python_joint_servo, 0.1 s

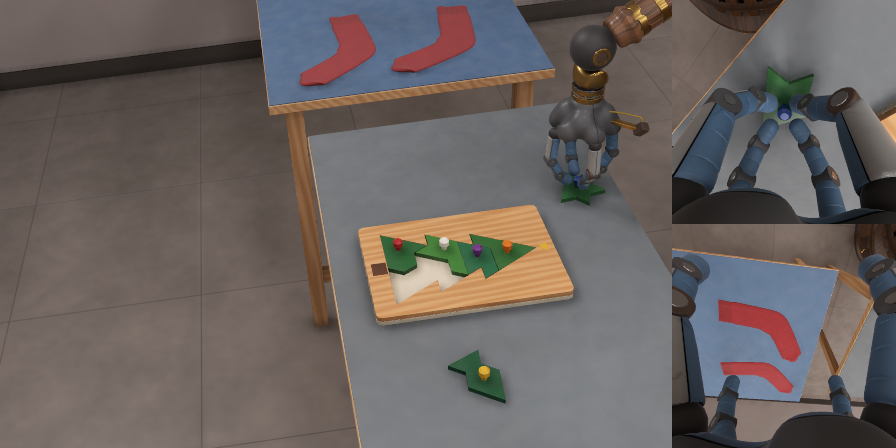R joints 60 61 -84 87 61 -94 -66, 709 -428 331, 0 0 -100, 0 100 0, 195, tips 0 -110 179, 109 0 179, 0 109 179, -109 0 179. L joints -94 56 142 106 -35 -62 -93, 352 110 39, 0 0 -100, -65 76 0, 26, tips 0 22 179, 24 0 179, 0 -23 179, -23 0 179. Torso joints 647. Base. Camera -89 1566 1145, 45 -63 -63, -85 -53 -8
right.servo_j([1.046, 1.065, -1.464, 1.511, 1.057, -1.634, -1.150])
right.gripper.move(0.195)
right.move_thumb(0.000, -0.110, 0.179)
right.move_index(0.109, 0.000, 0.179)
right.move_middle(0.000, 0.109, 0.179)
right.move_ring(-0.109, 0.000, 0.179)
left.servo_j([-1.647, 0.973, 2.479, 1.853, -0.608, -1.080, -1.628])
left.gripper.move(0.026)
left.move_thumb(0.000, 0.022, 0.179)
left.move_index(0.024, 0.000, 0.179)
left.move_middle(0.000, -0.023, 0.179)
left.move_ring(-0.023, 0.000, 0.179)
torso.move(0.647)
base.move(0.000, 0.000, 0.000)

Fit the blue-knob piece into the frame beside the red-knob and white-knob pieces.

left.servo_j([-1.645, 0.964, 2.482, 1.836, -0.604, -1.070, -1.624])
left.gripper.move(0.019)
left.move_thumb(0.000, 0.019, 0.179)
left.move_index(0.019, 0.000, 0.179)
left.move_middle(0.000, -0.019, 0.179)
left.move_ring(-0.018, 0.000, 0.179)
